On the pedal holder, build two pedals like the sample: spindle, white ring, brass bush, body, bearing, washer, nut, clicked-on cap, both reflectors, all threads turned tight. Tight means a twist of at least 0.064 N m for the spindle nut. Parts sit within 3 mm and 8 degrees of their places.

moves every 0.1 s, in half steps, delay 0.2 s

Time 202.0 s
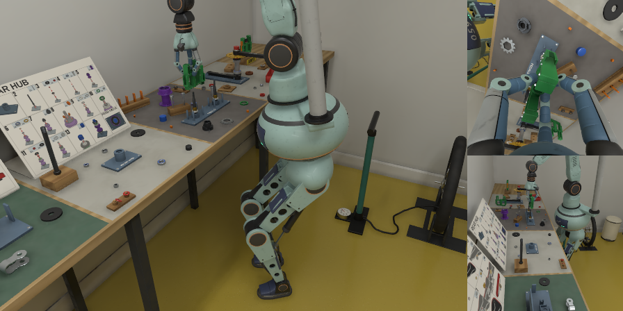C530 R453608596502600499420502559017t500478646i511505644m486508645e515493571

R498500499i501498500m504491496
hold
hold
R500516500
R502530501503502499500
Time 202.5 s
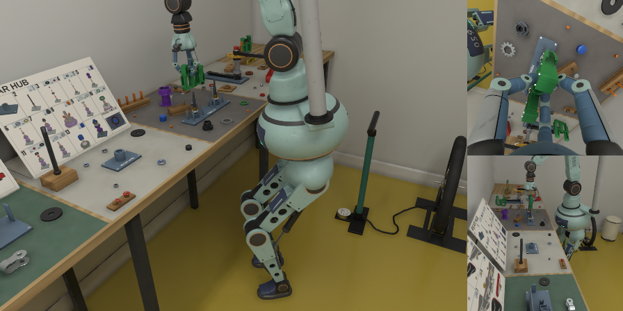C530 R452608596503600499422504563017t500478646i511505644m486508645e514493571

R503530499
R501526498
R500526500
R500528500
R500530500i500499500
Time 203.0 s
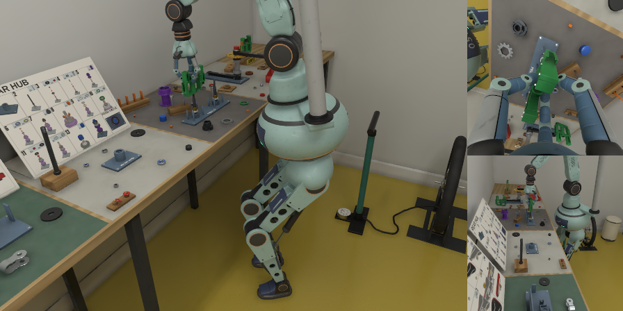C530 R452616596504600500423503564017t500478646i511505644m486508645e509495573

R500532500
R500536500
R500542500
R500540500
R502532501
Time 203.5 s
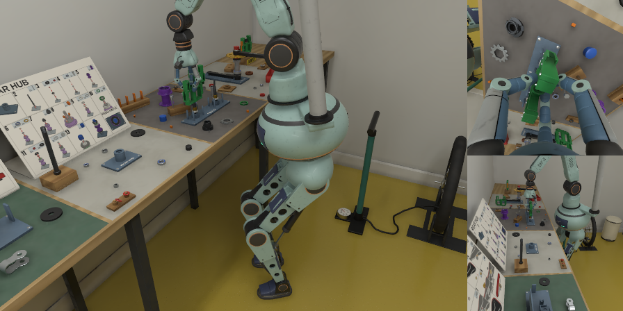C530 R452626596504600500423503564017t500478646i511506644m486508645e502498575

R502526501
R500522500
hold
R500502500
hold
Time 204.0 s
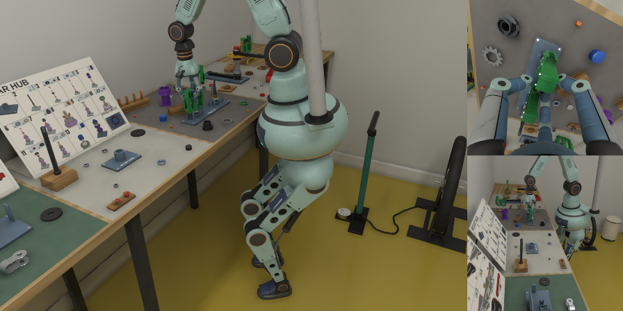C530 R452632596504600500423503564017t500478646i511506644m486508645e497500577

hold
R500500500t500508497i500499500m504494497
Rt500503499m501498499
Rt500499500i501501500m499500500
Rt500497500i503502500m497501500
Rt500495500i505503500m495502500
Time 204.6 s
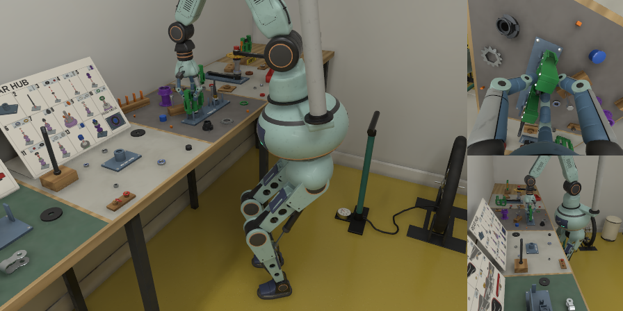C530 R452632596504600500423503564019t500477646i511506644m485509645e497500577

Rt500491500i513507502m490505501
Rt500494500i512507502m491505501
Rt500498500i510506502
hold
hold
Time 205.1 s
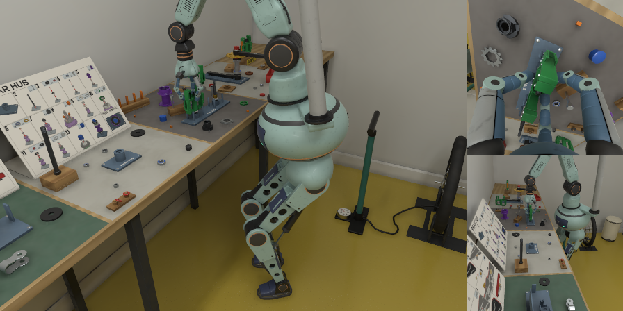C530 R452632596504600500423503564041t500469646i523513646m475514646e497500577

R500496500
R500472500
R499444502500498500500t500497500i503502500m497502500
R499420511500494500500
R499410526500490500500
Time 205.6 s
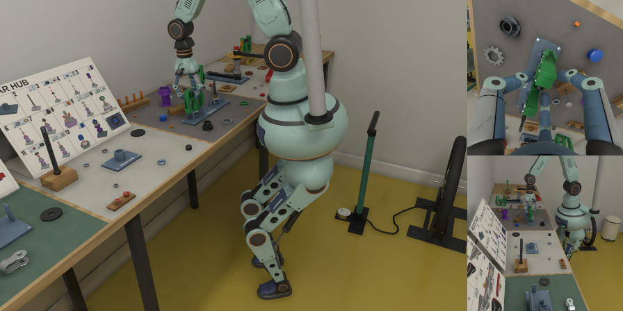C530 R452626596504600500423503563044t500470646i526515647m474515646e502498575

R496426560497478501500
R495454592497464501500
R492480613500456500500
R490494621500454500500
R491500624500452500500
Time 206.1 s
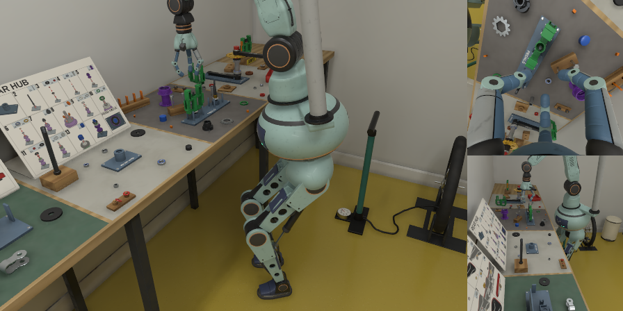C530 R451610614503600499409503542050t500467646i528516647m471517646e508496577

R491504624499452502500
R491506624501452503500
R491506624502452501500
R492504622502452501500
R491506624501452503500
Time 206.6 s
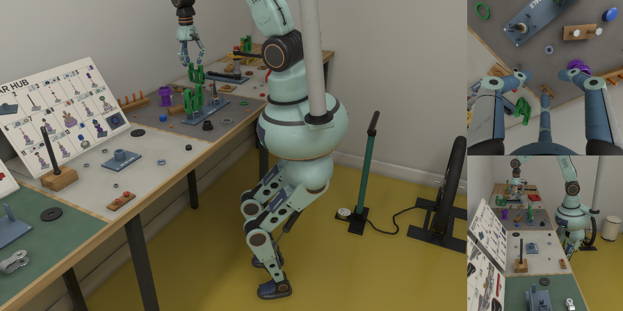C530 R449610647502600499400502499050t500467646i528516647m471517646e498503594

R491510624501452503500
R492516622502452501500
R492522622502454501500
R490526621501454503500
R490528617503454503500
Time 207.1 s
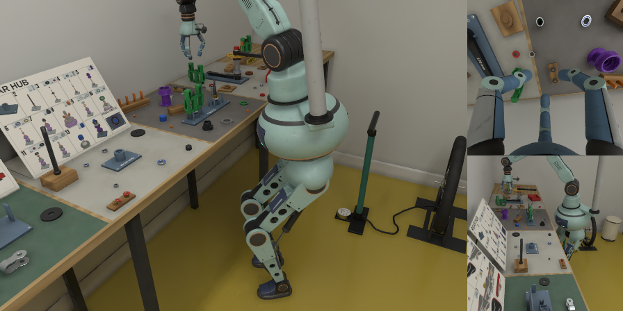C530 R447613681501600499411501455050t500467646i528516647m471517646e492517615

R493526611503456503500
R495522592502464501500
R496518566502474501500
R497510536502486501500
hold
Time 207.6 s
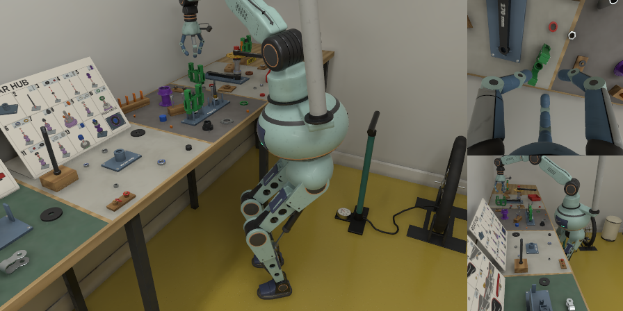C530 R446618707500600499432500427050t500467646i528516647m471517646e489539634

hold
R498500499
hold
R500504500
R500520496
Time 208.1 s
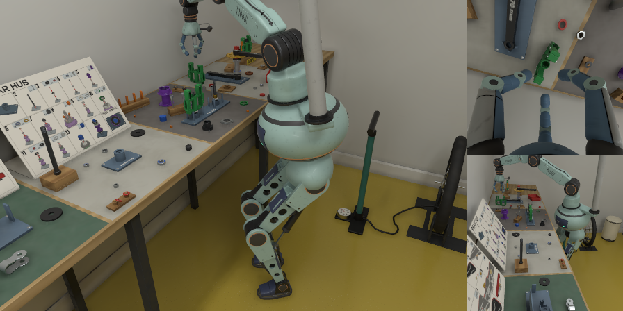C530 R445619708500600500433500426050t500467646i528516647m471517646e489540635

R499540493
R498558495
R499568497
R501568498
R500556500
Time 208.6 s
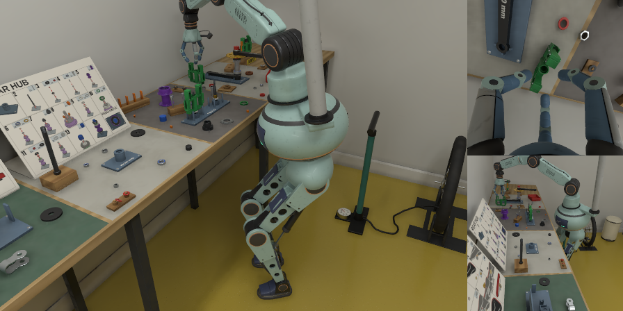C530 R445630707500600500433500426050t500467646i528516647m471517646e488543636

R500542500
R500532500
R500516500
hold
hold
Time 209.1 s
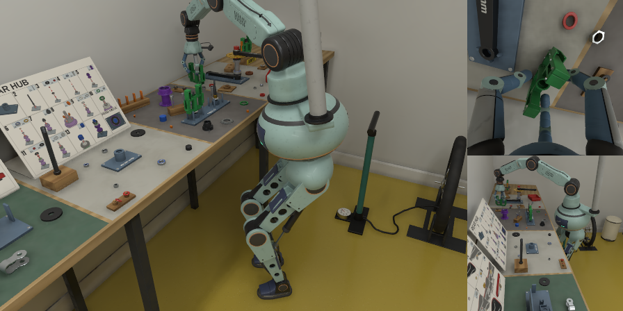C530 R445641707500600500433500426050t500467646i528516647m471517646e486548638

Rt500504500i495497500m504498500
hold
Rt500504500m504498500
Rt500504500i495497500m504498500
Rt500504500i495497500m504498500
Rt500504500m504498500
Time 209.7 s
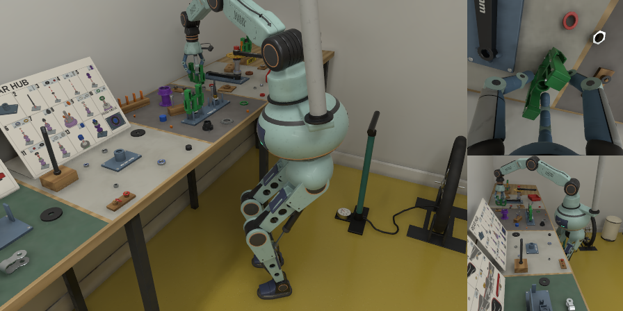C530 R445641707500600500433500426041t500471646i524514647m475515646e487548638

Rt500504500i495497500m504497500
Rt500504500i495497500m504497500
Rt500504500i495497500m504497500
Rt500499500i500500499m504498500
Rt500499500i501500499m504498500
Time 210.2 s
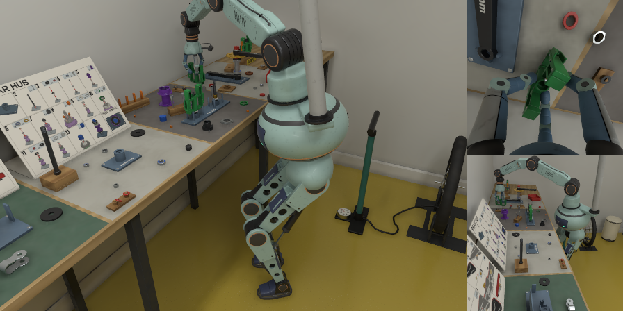C530 R445641707500600500433500426027t500477647i517510647m481511646e487548638

Rm504497500
Rm504497500
Rm502498500
Rt500504499i496498499m503498498
Rt500508497i492495497m507496496
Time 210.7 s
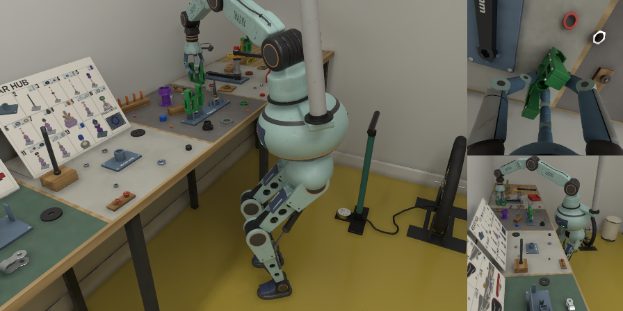C530 R445641707500600500433500426025t500476647i518510646m485509647e487548638

Rt500506498i494497498m504497497
Rt500506498i496496498m504496498
Rt500506498m503496498
Rt500507497i497495498m503495498
Rt500508497
R500494500m504494498
R500476500i497494497
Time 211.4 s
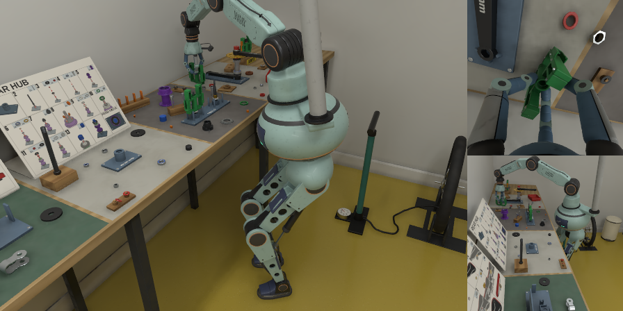C530 R445641707500600500433500426019t500478646i513509645m489508645e486548638

R500450500
R500422500t500508497m503494497
R502402496500502500500t500509497i497493498
R507402481500510500500t500510496i496492497m501495498
R514414460500520500500
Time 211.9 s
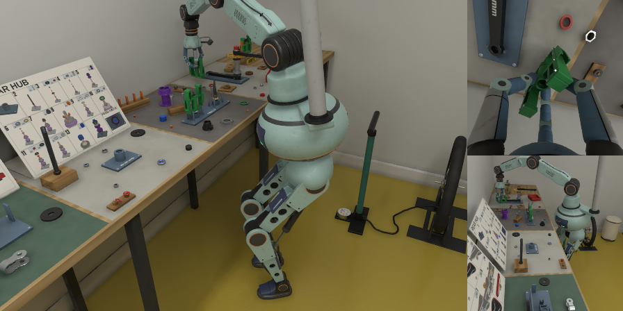C530 R445629707500600500433500426016t500478646i513509645m491506644e488541635

R523436436500532500500
R530454417498542499500
R535468401498548499500
R538476394498552499500i497491497m500496499
R539480392498554499500
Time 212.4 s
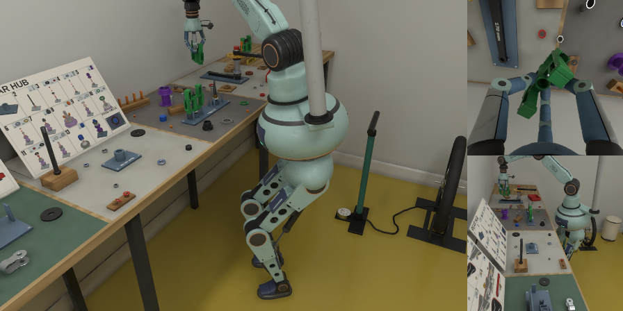C530 R451610692499600500415500447016t500478647i512508645m491506644e494518619

R540482391498556499500m499496500
R540490391498556499500
R540496391498556499500
R541500389499556497500
R540502391499554497500
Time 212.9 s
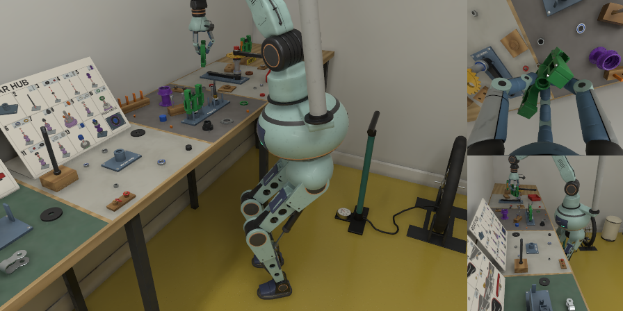C530 R461606662499600501400499495016t500478647i513508645m491506645e504501596

R536504398498552499500
R532504407497548501500
R526502424498538499500
R520502443498528499500
R510502469498516499500
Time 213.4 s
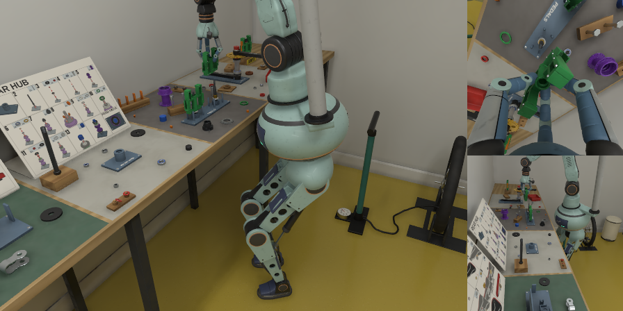C530 R471607635499600501409499542016t500478647i513508645m491506645e515493578

R504500491
hold
hold
R497514505495488497500
R498526510491478496500
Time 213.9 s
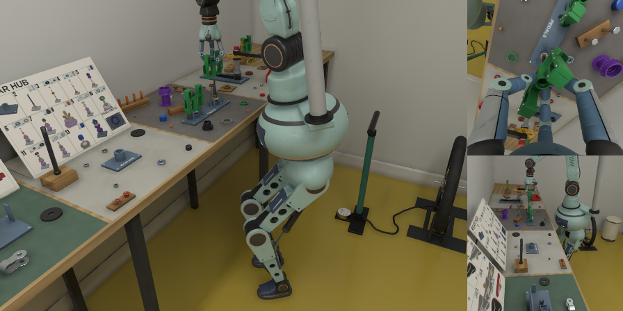C530 R473608629500600501414500551016t500478647i513508645m491506645e517493576

R498528510494482495500
R498526504
R500526500
R501528498
R500530500
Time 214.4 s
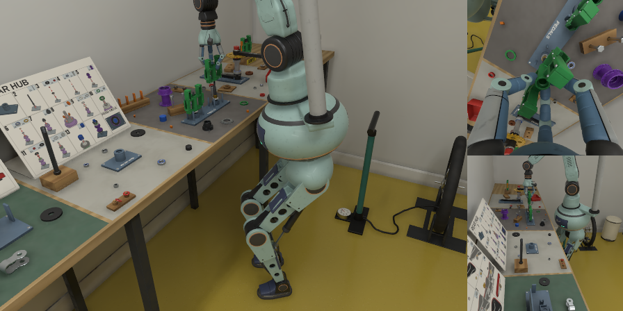C530 R473614630503600496409504541016t500478647i513508645m491506645e511495582

R500534500
R500538500
R500542500
R500540500
R500534500
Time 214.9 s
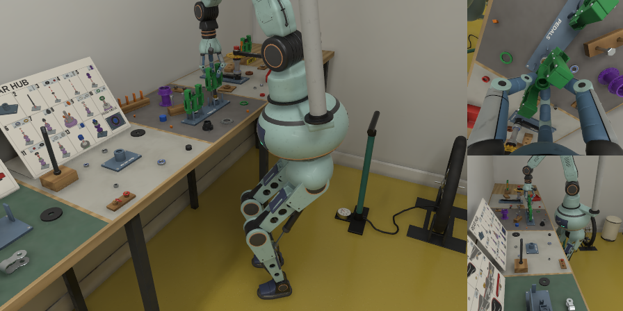C530 R473624631503600496409504541016t500478647i513508645m491506645e506498587

R500528500
R500522500
R502512501
hold
R501500498
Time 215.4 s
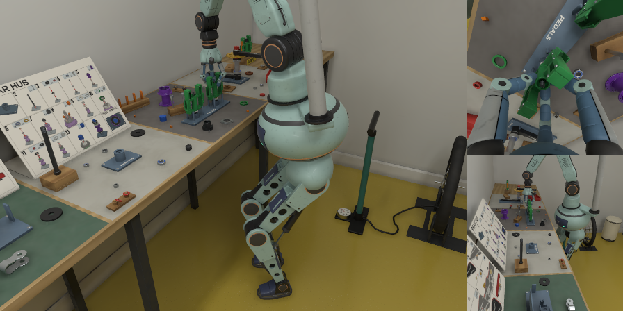C530 R473632631503600496409504541016t500478647i513508645m491506645e502501591

hold
Rt500509497i497495498m499497500
Rt500503499i499497499m500499500
Rt500499500i501500500m499500500
Rt500497500i503501500m497501500
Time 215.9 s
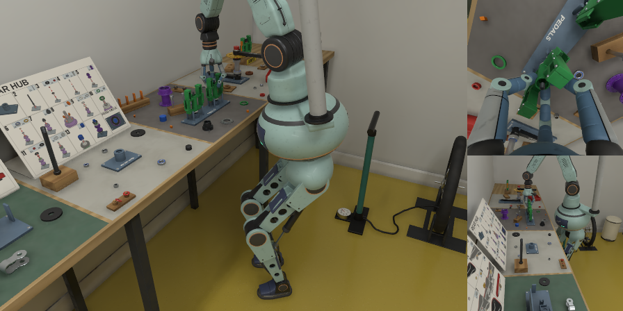C530 R473632630503600496409504541017t500478647i513508645m490506645e502500591

Rt500496500i505502500m495502500
Rt500491500i512506501m485508501
Rt500493499
Rt500498499
Rm495503501
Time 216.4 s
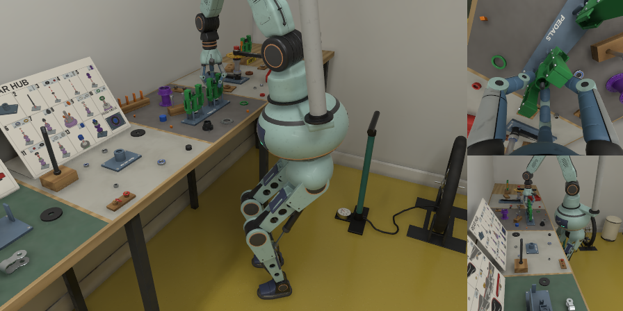C530 R473632630503600496409504541034t500470647i520512646m482510645e502500591

Rt500502500
R500498500
R500482500
R499462502
R500444500
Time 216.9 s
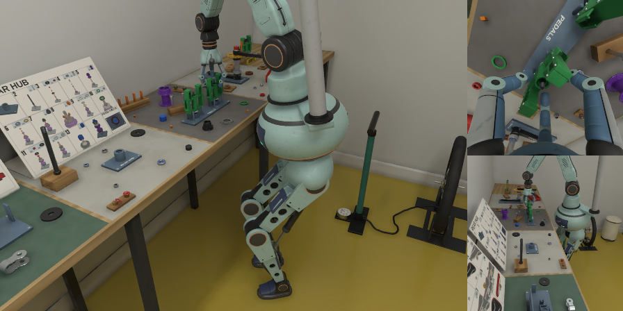C530 R473631630503600496409504541043t500470646i525515646m475515646e503500590

R500436500t500504500i497498500m504498500
R500448500503500503500
R500468500506500505500t500504500i496498500m504498500
R501486498505500504500t500504500i496498500m504497500
Rt500504500i496498500m504497500
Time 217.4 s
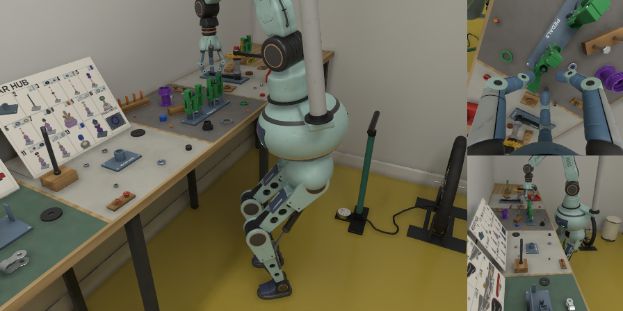C530 R473617631500600499409501541036t500474646i523513646m478513647e511495582

Rt500504500i496498500m504497500
Rt500504500i496498500m504498500
Rt500504500i496498500m504498500
Rt500504500i496497500m505498500 B502503500
Rt500504500i496497500m505498500 B505507500
